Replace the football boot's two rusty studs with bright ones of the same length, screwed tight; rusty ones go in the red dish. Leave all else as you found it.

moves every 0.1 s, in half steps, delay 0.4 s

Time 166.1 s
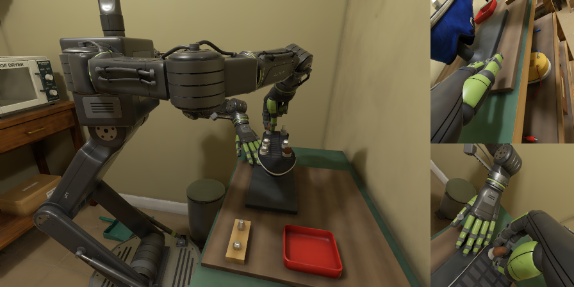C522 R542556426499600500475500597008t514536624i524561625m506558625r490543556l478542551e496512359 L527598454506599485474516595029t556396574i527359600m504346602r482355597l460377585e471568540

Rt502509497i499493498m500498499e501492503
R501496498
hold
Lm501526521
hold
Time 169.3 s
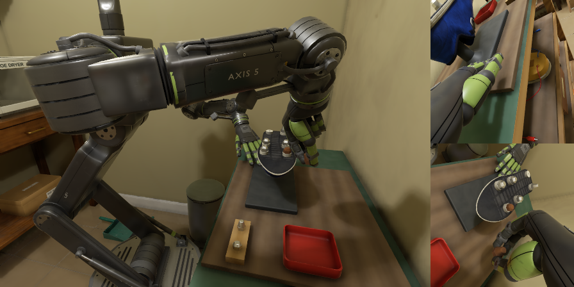C522 R545554353542590486498516599008t515536624i524560625m506557624r490543556l478542551e457510322 L527597454506599485474516595028t556396574i526359601m504347602r482355597l460377585e471568540

R501544481503510486500t502514496
R500520494
Rt502513496m500497499
Rt502512496i498490497m500498499
Rt502511496i498491497 Lm501524519
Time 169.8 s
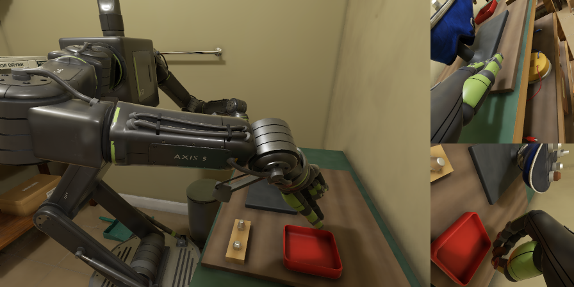C522 R546576342557580481517511598008t515536624i524560625m506557625r490543556l478542551e445516318 L527597454506599484474517595028t556396574i526359601m504347602r482355597l460377585e471568540

Rt502510497i499492497m500499500
Rt502508497i499492497
R503498503t502509497i498491497
R502498505i498491497
Rt502511497i498490497m500498499
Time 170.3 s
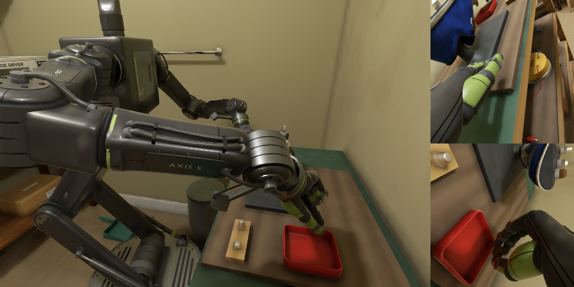C522 R546577342558579481517511598009t515536624i524561625m506558625r490543556l478542551e445516318 L527597454506599485474516595028t556396574i526359601m504347602r482355597l460377585e471568540

Rt502513496i498489496m500497498
Lm501523519
Rm500498499
R499510502
R496528500t502514495
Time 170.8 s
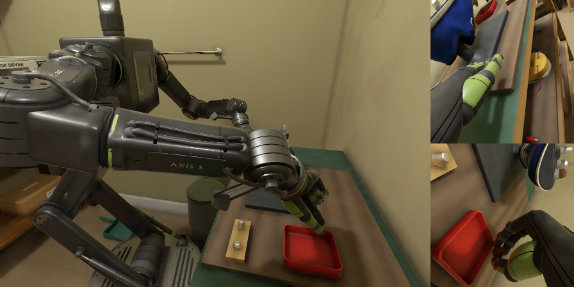C522 R546577342558579481517511598009t515535624i524560625m506557625r490543556l478542551e446516318 L527597454506599485474516595028t556396574i526359601m504347602r482355597l460377585e471568540

R496542500
R496546500
R497540501i498489496m500497499
R499528502
R500516500
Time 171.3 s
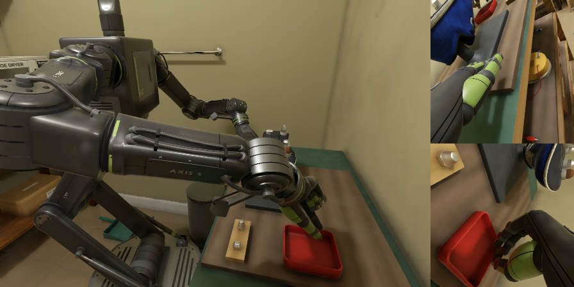C522 R545583342558579481517511598008t515536624i523560625m506557625r490543556l478542551e446518318 L527597454506599485474516595028t556396574i526359600m504347602r482355597l460377585e471568540

Lm501523519
hold
hold
R501498503t502510497i499492497m500498499 Lm501522519
R501492503502504501500t500503499i500498499m500499500
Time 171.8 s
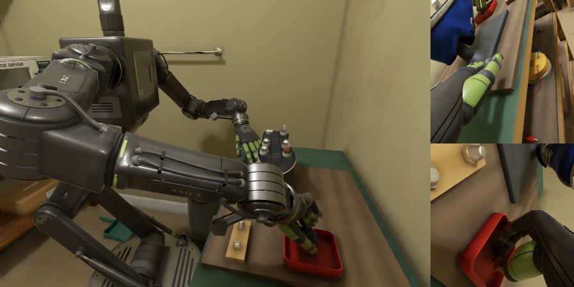C522 R545589342558579481517511598008t515536624i523560625m506557625r490543556l478542551e447520319 L527597454506599485474516595028t556396574i526359600m504347602r482355597l460377585e471568540

R501474503512514507500t500499500i500501500m500501500
R497456503523528513500t500497500i500503500m500504500
R481448510535546519500t500494500i499505500m500507500
R463454518542560526500t500491500i500509500m500511500r500499502l500500503 Lm501523520
R450470526539560527500t500493500i500505500m500507500r500498506l500499503
R441488532532556524500r500498504l501498506 Lm501524520
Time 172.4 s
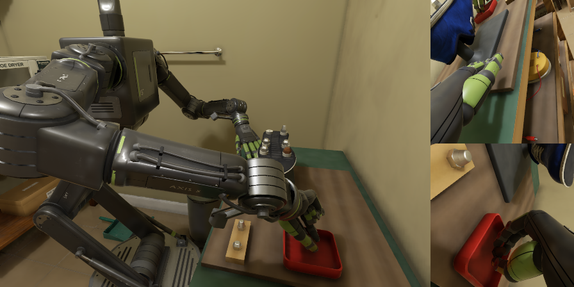C522 R545585342552584483528503596012t515534624i523562625m506559625r490543556l478542551e446518318 L527598454506599485474516595029t556396574i526359600m505346601r482355597l460377585e471568540

R439496533527554525500r500498506l501499504 Lm501523519
R440498531523552525500r500499505
R444498531519552524500r500499505l500500502 Lm501524519
R447500529516550525500r500500502
R455500524513542522500r500500501
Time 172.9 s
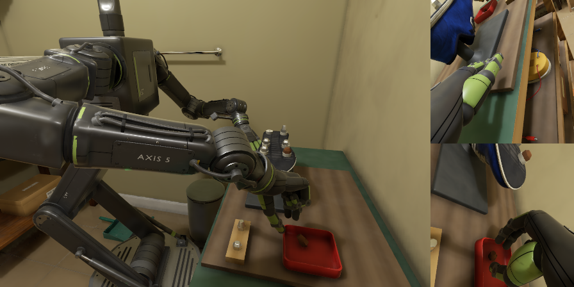C522 R530579349523597491574488566028t514526624i523569625m506568625r490541561l478540556e433513316 L527597454506599485474516595029t556396574i526359600m504346602r482355597l460377585e471568540

R465500519508534518500l501500501 Lm501523519
R481500512505520510500
hold
Rl500499501
hold
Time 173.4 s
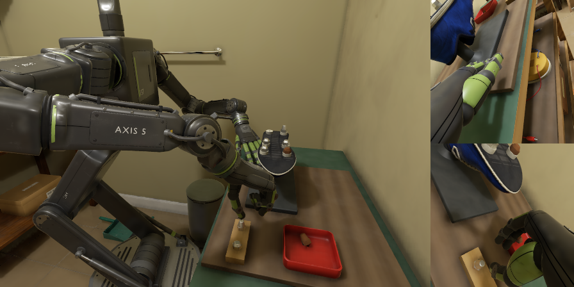C522 R515579356501600499596499529028t514525624i523569625m506568625r490540566l478540558e427511315 L527597454506599485474516595029t556396574i526359600m504347602r482355597l460377585e471568540

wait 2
Rt500499501i500501501 Lm501523520
Rt500492502i499509502m500492495
Rt500480502i496523502m499482480
Rt501470499i496531499m500476461
Rt501470497i495527496m501483460
Ri495515496m501493474
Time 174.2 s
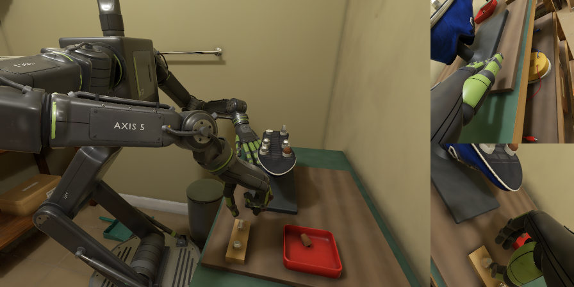C522 R514579356500600500597500526031t514523625i523571626m506566624r490540566l478539560e427511315 L527597454506599485474516595029t556396574i526359600m504346602r482355597l460377585e471568540

Rm501500487 Li500500499m501523519
Rm500501494
hold
Rt500501501i500498501 Li501496495
R500502500t500512502i500483499 Lm502523519
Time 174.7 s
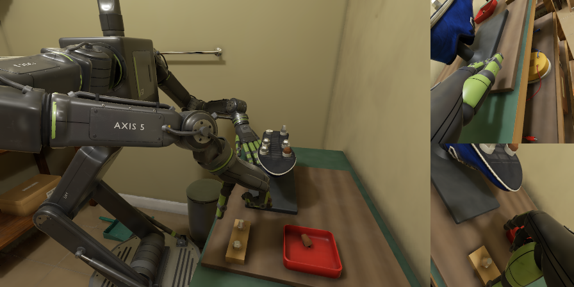C522 R514579356500600500597500526071t515488623i516605624m506543578r490540566l478539560e427511315 L527597454506599485474516595029t556396574i526359600m504346602r482355597l460377585e471568540

R500508500i500482498
R498516499t500514501i500486495
R496524500i501487483
R496526500i501489486
R496528499t500501497i501490489 Lm501523519
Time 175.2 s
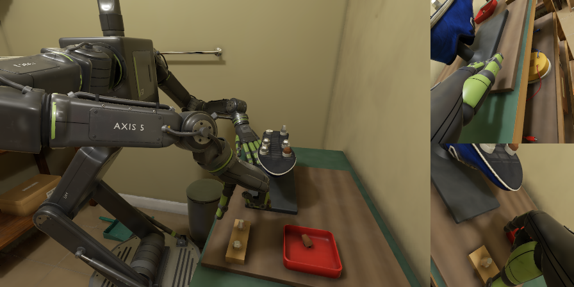C522 R514580356500600500597500526057t515495624i515590624m506544575r490540566l478539560e427511315 L527597454506599485474516595028t556396574i527360601m504347602r482355597l460377585e471568540

R496526499500498500500t500505493i501491497
R498524499t500511485i500494500
R500522500t500511484i500495500
R499520502t500509488i500497500
R501516503t501509495
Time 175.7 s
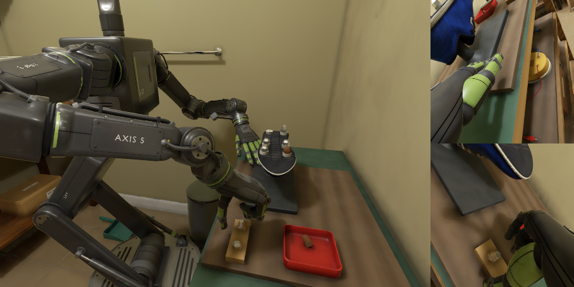C522 R513587356500600500596500526038t516506623i517573608m506544575r490540566l478539560e427511315 L527597454506599485474516595028t556396574i527360601m505347602r482355597l460377585e471568540

R502512501t501510498
R502506501t501505498i501493497m500500499r500500499l501500499
Rt501500500i500499500m501500500r500500501l501500500
Rt501502500i500501500m500501500
Rt501507498i501495498m500500499r500500499l500500499
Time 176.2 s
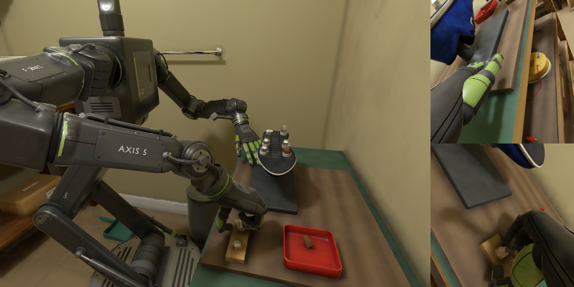C522 R513592356500600500596500527019t516522607i517568608m506543574r490540566l478539560e429513316 L527597454506599485474516595028t556396574i527359601m504347602r482355597l460377585e471568540

Rt500504500i500500501m499500500r501500500l500500501
Rt500504500i500496501r501500500l500500501
Rt500502501i500497502m500500501r500500501l500500501
hold
Rt500503500i500495500
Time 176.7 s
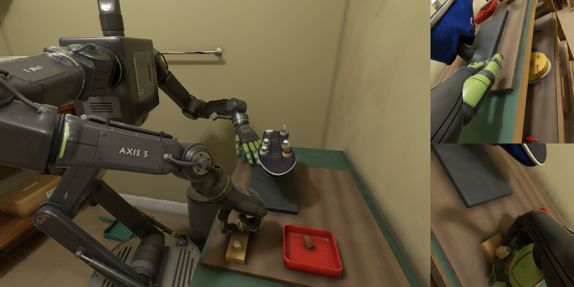C522 R513592356500600500596500527011t517528605i518564606m506544573r490540566l479539559e429513316 L527597454506599485474516595028t556396574i527359601m504347602r482355597l460377585e471568540

Rt500504500i501495500
Rt500502499i500497498
Rt501503498i501497497m500500497r500500497l501500497
hold
Rt500504498i501495498m500500497r500500497
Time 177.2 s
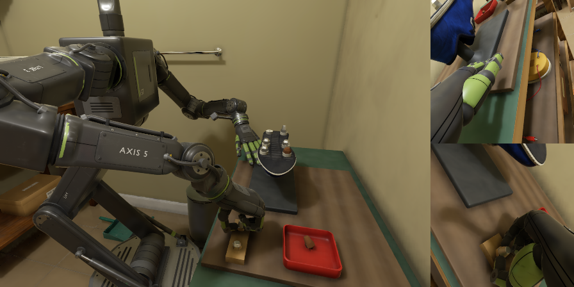C522 R513592356500600500596500527005t517531606i518560609m506543574r490540566l479539560e429513316 L527597454506599485474516595028t556396574i527359601m504347602r482355597l460377585e471568540

R501496503t500503499m500500497r500500497l501500497
R501490503m500500497r500500497
R502484501
R502472501499498502500m500500497r500500497l500501498
R501456503499494502500
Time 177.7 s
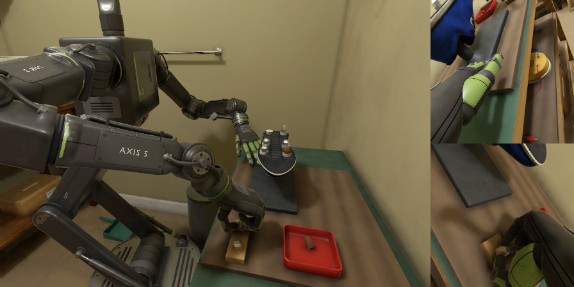C522 R513592356500600500596500527004t518533606i518560608m506543570r490540563l479539557e429513316 L527597454506599485474516595029t556396574i527359601m504347602r482355597l460377585e471568540

R502436507500478500500
R505416510500458500500m500501498r500501499l500501499
R506406513499442502500
R506398517499426502500 Lm501523518
R510396525500416500500m500500499r499501499l500501499e547496500
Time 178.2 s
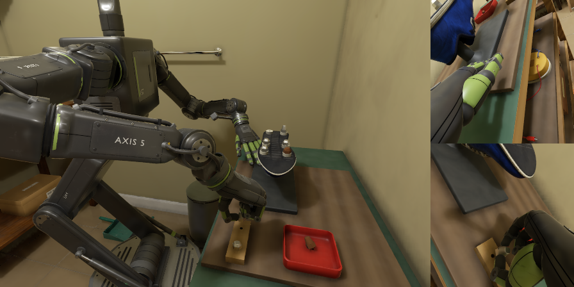C522 R513582356500600500594500534004t518532606i518560608m506544566r490540559l479540554e426511315 L527597454506599485474516595029t556396574i527359601m504347602r482355597l460377585e471568540

R517406540501416498500e574494506 Le510494491
R525426560500420500500e600496513 Lm501524519
R535454585499428502500e619498525
R543480603499436502500e623500537
R546494613499442502500e626504553 Lm501524520
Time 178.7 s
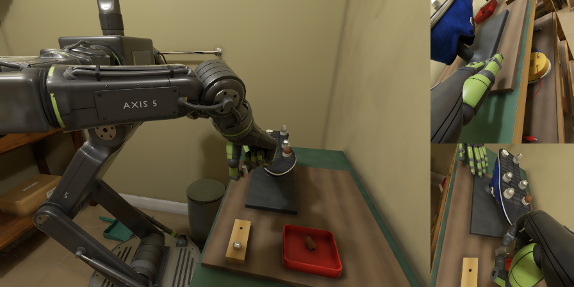C522 R515556362500600500552500586005t518532606i518560608m506544564r490541558l478541552e435509316 L527597454506599485474516595028t556396574i527359600m504347602r482355597l460377585e471567540

R546500617500444500500e625500565
R546500619500446500500 Lm501525520
R544498618500446500500 Lm501524520
R545500617500446500500
R545500615500446500500e596496623 Lm501525521
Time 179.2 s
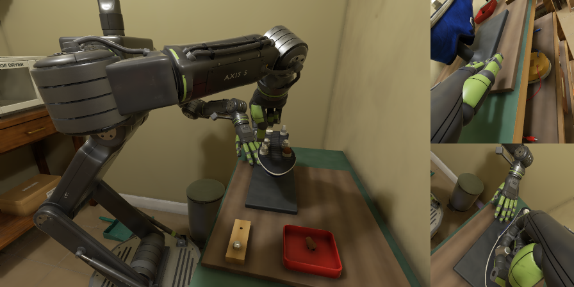C522 R527550389499600500492500600005t518532606i518560608m506544564r490541558l478542552e469509328 L527598454506599485474516595029t556396574i527359600m504347601r482355597l460377585e471568540

R539504604501452498500e578496623
R530508586501460498500e554498607 Lm501524521
R519516554500474500500 Lm500525521
R510520525501488498500
R502520505
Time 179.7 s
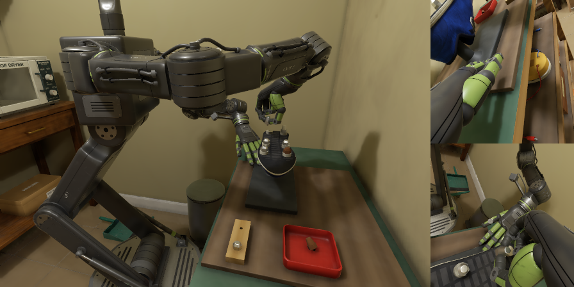C522 R538550417499600500449500586005t518532606i518560608m506544564r490541558l478542552e493509352 L527598454506599485474516595029t556396574i527359600m505346601r482355597l460377585e471568540

R500514500
hold
Lm500526521
hold
hold
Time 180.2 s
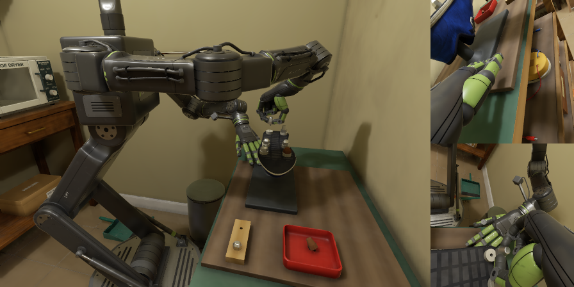C522 R542555428500600500435500576005t518532606i518560608m506544564r490541558l478542552e501511369 L527598454506599485474516595029t556396574i527359600m505346601r482355597l460377585e471568540

Rt499503498r500501500
hold
R497498497
R498500495
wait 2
R498498499
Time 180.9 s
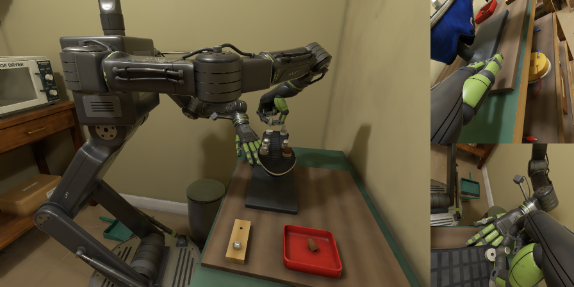C522 R542555428500600500435500576005t518533606i518560608m506544564r490542558l478542552e501511369 L527597454506599485474516595029t556396574i527359600m505346602r482355597l460377585e471568540

hold
R498500499
R496508499497500501500
R497512497
R499510497 Li500500499
R498508499
R498506499
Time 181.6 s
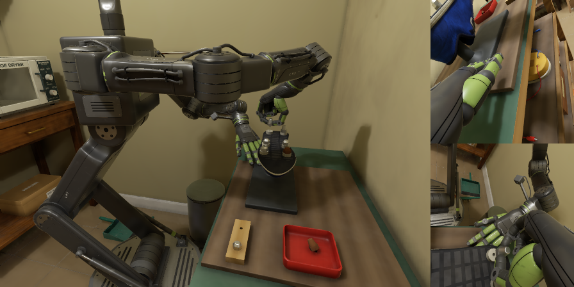C522 R542556427500600500435500576005t518533606i518560608m506544564r490542558l478542552e501511368 L527597454506599485474516595029t556396574i527359600m504347602r482355597l460377585e471568540

R500504500 Li500496495
R499502502 Lm500526520
R499502502
R499502502
R499502502
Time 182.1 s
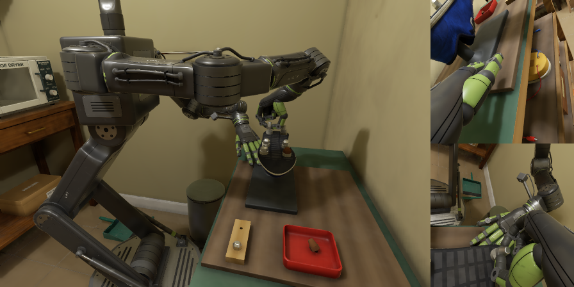C522 R541558427499600499435500576005t518533606i518560608m506544564r490542558l478542552e501513369 L527597454506599485474516595028t556396574i526361603m504347602r482355597l460377585e471568540

R498504499
Lm500526520
hold
hold
R500502500500510500500 Lm500526521
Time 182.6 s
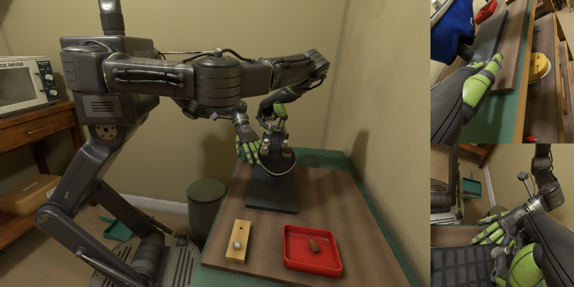C522 R541559427499600499435500576005t518532606i518560608m506544564r490542558l478542552e501513369 L527597454506599485474516595028t556396574i526360601m504347602r482355597l460377585e471568540

R500502500500526500500
R501502498500548500500e481500453
R501502498500570500500 Lm500525521
R501502496501592498500
R501500496501604498500e452474416
R501500496502598501500
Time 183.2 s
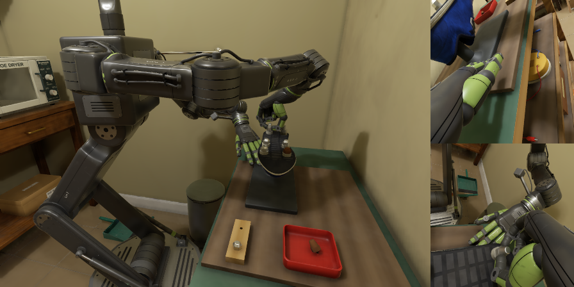C522 R541559427499600499446501584005t517533606i518560608m506544564r490542558l478542552e499513363 L527597454506599485474516595028t556396574i526360601m504347602r482355597l460377585e471568540

R499500497502584501500 Lm501525520
R499500497502578501500e478462473
R499500497500574500500
R499500497500572500500e495480496
R498502499500572500500e502518501
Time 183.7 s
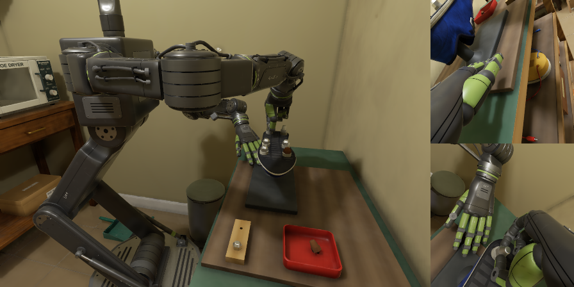C522 R542560427499600499527501596005t517533606i518560608m506544564r490542558l478542552e488507346 L527597454506599485474516595029t556396574i526360601m504346602r482355597l460377585e471568540

R499500497500570500500e507536505
R499500497500560500500
R501500498500540500500
R500500500500518500500
hold
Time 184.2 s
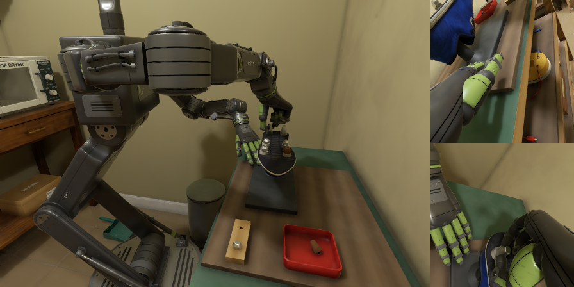C522 R542560426500600499582501557004t517533606i518560608m506544564r490542558l478542552e487506345 L527597454506599485474516595028t556396574i526359601m504347602r482355597l460377585e471568540

hold
hold
hold
Rt500501499i500497499
R500496500500498500500t500499500i500501500
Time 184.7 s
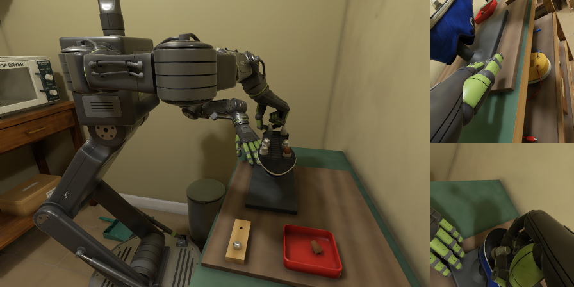C522 R542559426500600500594500535004t517533606i518560608m506544564r490542558l478542552e489507347 L527597454506599485474516595028t556396574i526359601m504347602r482355597l460377585e471568540

R501484498500488500500t500497500i500502500
R501472498500476500500t500495501i500505500
R498466499500452500500t500495501i499506500m500499503r500500502l500499502
R497466501500432500500t500497500m500500506r500498503
R500474500500422500500i499502499m500500506r500497504l501498503
R500484500500420500500m500500506r500498504l500499502 Lm500524519
R500490500502416501500m500500504r500499503
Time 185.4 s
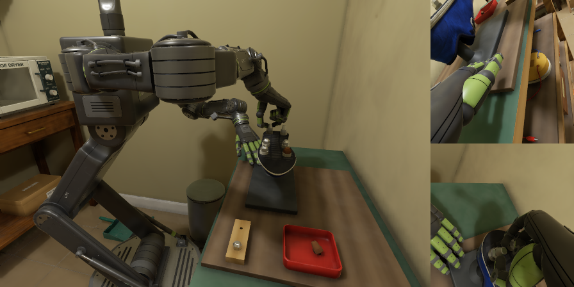C522 R542557426500600499590501544008t517530606i518562608m506544564r490542558l478542552e488506345 L527597454506599484474516595028t556396574i526359601m505347602r482355597l460377585e471568540

R500492500500408500500m500500503l500500502
R499494502500402500500r500500502
R497492501500396500500m500500501
R497492501500392500500l500500502
R499492502500392500500r500501501
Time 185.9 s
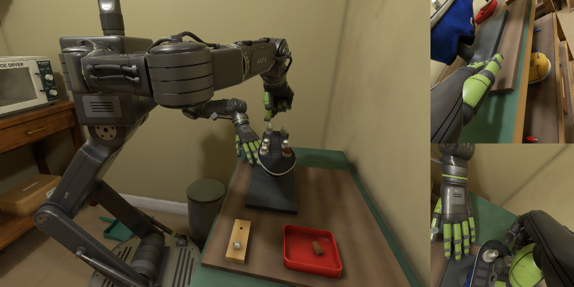C522 R542551426499600499539501592013t517527606i517567608m506544572r490539563l478540556e488508345 L527597454506599485474516595028t556396574i526359601m504347602r482355597l460377585e471568540

R499492502500392500500r500501501
R497492501500392500500r500501501l501500501e534466611 Le510498491
R497492501499398497500e522440602 Lm500524520
R498492499497416497500e511428585
R499492497498434499500e499430572
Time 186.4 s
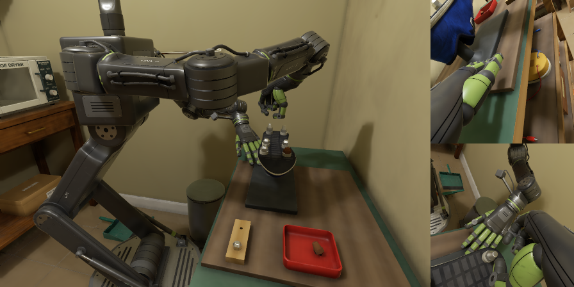C522 R542549426499600500437499578013t517527606i517567608m506544574r490540565l478540558e502511371 L527598454506599485474516595029t556396574i526359600m504347602r482355597l460377585e471568540

R501494498498442499500e493434572
R501494498499450497500e491446560
R501494496501460498500e493462549
R500498496500476500500
R499500497500490500500
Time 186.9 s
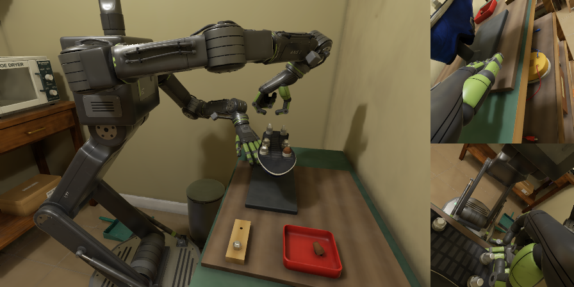C522 R541547427499600500400499509013t517527606i517567608m506544574r490540566l479540559e504494394 L527598454506599485474516595029t556396574i526359600m504346601r482355597l460377585e471568540

Lm500525521
hold
hold
Lm500526521
Rt500500501i500501502
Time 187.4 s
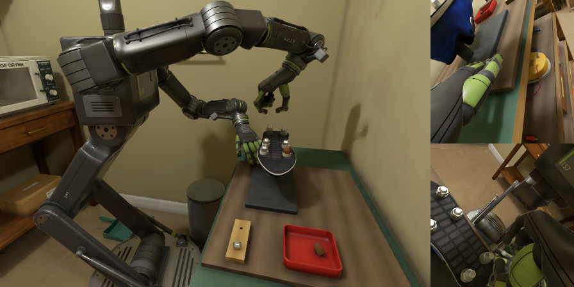C522 R541546427500600500401500484013t517527606i517567608m506544574r490540566l479540559e502489400 L527598454506599485474516595029t556396574i526359600m504346601r482355597l460377585e471568539

Rt501496507i499507509m499500508
Rt501483516i499519516m498510530
Rt499469516i502531514m499538547
Rt498467510i507530507m500560541 Lm500526521
Ri506518501m502547522
Rt498490499i505507499m502527503
Rt499496499m501511499
hold
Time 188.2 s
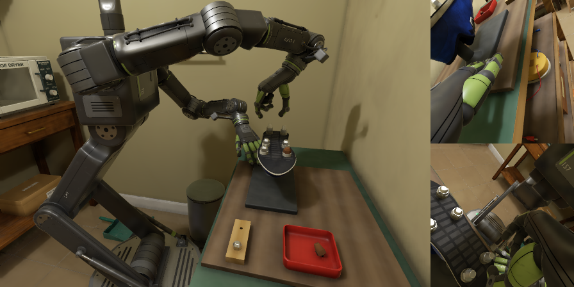C522 R541546427500600500401499484058t518505623i517593625m504563614r490540566l479540559e502489400 L527598454506599485474516595029t556396574i526359600m504346601r482355597l460377585e471568540

Rt500501500i501500500m500499500
R499500497t500511501i500490500m500487500
R499502497t500513501
R499504497t500514500i500491499m500488500
R499506497t500513500i500491499m500488500
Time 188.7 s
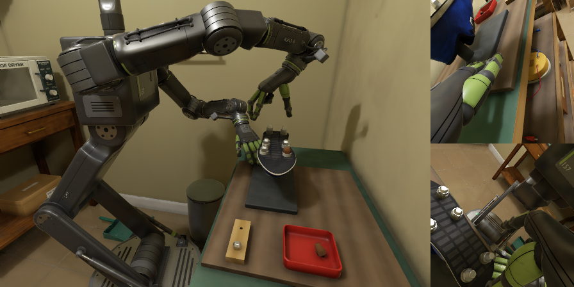C522 R541546427500600500401499484096t515488623i523603625m506605625r490540566l479540559e502489400 L527598454506599485474516595029t556396574i526359600m504346601r482355597l460377585e471568540

R499508497t500513500i500489500m500488500 Li500500499
R499508497t500515500i500487500m500488500e504512495
R499512497t500512500i500488500m500488500e505516493
R499518497t500510500i500488500m500488500e505518493 Li501496495
R498522499t500509500i500489500m500490500
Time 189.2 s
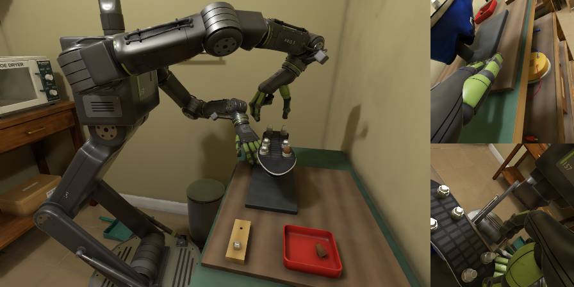C522 R541548427500600500401499484066t515507624i523588625m506586625r490540566l479540559e503489400 L527598454506599485474516595029t556396574i526359600m504346601r482355597l460377585e471568540

R498524499i500495500m500495500
R499522497t500502500i500496500m500497500
R499516497t500498500i500499500m500499500e506520496 Li500497496
R498508499t500508498i500495499m500495499r500500499l500500499
Rt499500500i500499500m500499500r500500501l500499500
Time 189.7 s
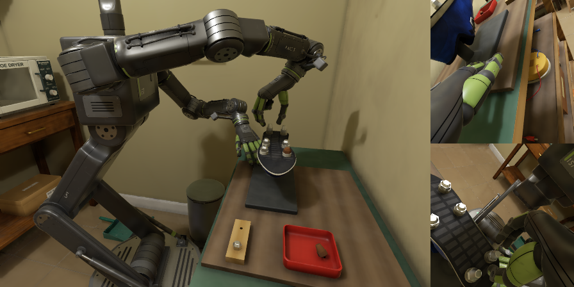C522 R541553427499600500401499484031t515524624i523569625m506569625r490540566l479540559e504494398 L527598454506599485474516595028t556396574i527360601m504346601r482355597l460377585e471568540

R499500497t500510498i500495499m500496499r500500499l500500499
Rt500498500i500501500m500501500r500500501l500500501
Rt500499501m500502501
Ri500503501m500503501
Rt500502501i500497501m500496501
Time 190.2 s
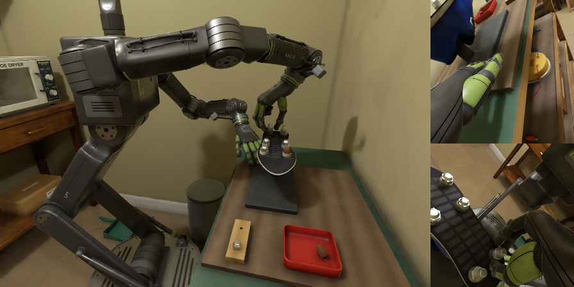C522 R541556427500600500401499484022t515528624i523566625m506565625r490540566l479539559e504496397 L527598454506599485474516595029t556396574i526360601m504346601r482355597l460377585e471568540

Rt500505500m500495500
R499498497500502500500t500506500i500494500m500494500
Rt500505500i500494500m500496500 Lm501526521
R500500500500506500500t500502499i500497499m500498499r500500499
R500500500500514500500t501507498i500497499m500496498r500500498l500500498
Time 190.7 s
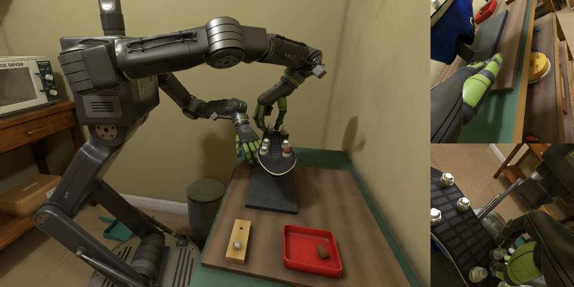C522 R541556427500600500401500484021t515529625i523565626m506564626r490540566l479539560e504496397 L527598454506599485474516595029t556396574i526360601m504346601r482355597l460377585e471568540

R499500497500528500500t501511496i499495498m500494497r500500497
R499498497500550500500i499495498r500500497l501500497
R499498497500572500500t502511497i499494498m500493497r500500497
R497498497500594500500t502511497m499493497r500500497l501501498e492508405 Lm500526521
R497498497500610500500t502512496i499494498m499492497r500500497l501500498
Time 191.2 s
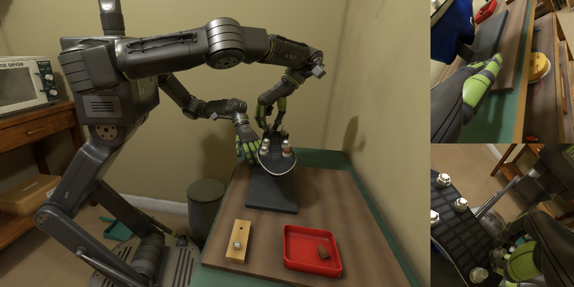C522 R541556427499600499400499492012t515533624i524560625m506560625r490540565l478539559e504497395 L527598454506599485474516595029t556396574i526360601m505346601r482355597l460377585e471568540

R499498497503614499500t503514496i499494498r500500497l500500498e468504373
R499496497501616498500t503516495i499493498m500491496r500500497l500500498
R499496497501618498500l500500498
R498498499501616498500t504515495r500501498l500501498e446456414
R498498499503604499500m499490495r500501498l500501498
